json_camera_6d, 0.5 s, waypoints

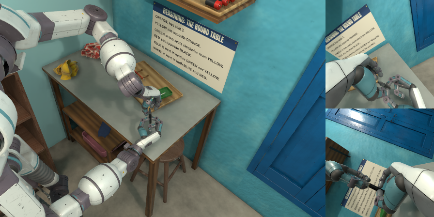R -62 46 1345, -4 -87 49, 100 0 8, 0, tips 26 43 134, 30 68 136, 8 56 79. L -62 4 1291, -8 69 72, -61 54 -58, 36, tips 21 -30 153, 33 -86 154, 9 -86 154. Base. Camera 1110, 8 -69 -72
{"right": {"position": [-0.062, 0.046, 1.345], "rotation": [0.072, -0.491, -0.868, 0.996, -0.003, 0.084], "gripper": 0.000, "thumb": [0.026, 0.043, 0.134], "index": [0.030, 0.068, 0.136], "middle": [0.008, 0.056, 0.079]}, "left": {"position": [-0.062, 0.004, 1.291], "rotation": [0.789, 0.483, -0.379, -0.610, 0.537, -0.584], "gripper": 0.036, "thumb": [0.021, -0.030, 0.153], "index": [0.033, -0.086, 0.154], "middle": [0.009, -0.086, 0.154]}, "base": [0.000, 0.000, 0.000]}

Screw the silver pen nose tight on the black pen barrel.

{"right": {"position": [-0.062, 0.046, 1.345], "rotation": [0.072, -0.491, -0.868, 0.996, -0.003, 0.084], "gripper": 0.000, "thumb": [0.029, 0.054, 0.129], "index": [0.030, 0.057, 0.128], "middle": [0.008, 0.056, 0.079]}, "left": {"position": [-0.064, 0.006, 1.290], "rotation": [0.799, 0.474, -0.369, -0.596, 0.545, -0.590], "gripper": 0.027, "thumb": [0.021, -0.036, 0.153], "index": [0.033, -0.082, 0.154], "middle": [0.009, -0.081, 0.154]}, "base": [0.000, 0.000, 0.000]}
